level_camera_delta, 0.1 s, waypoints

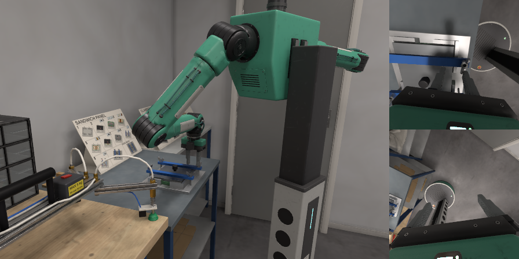R 517 88 1612, 0 100 0, 93 0 36, 110. L 3 464 1236, 0 100 0, 91 0 -42, 41. Base. Camera 550, 1 24 97, 100 -2 0

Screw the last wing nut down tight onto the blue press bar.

R500500501499500500500 L488500517500483501499 B500500500
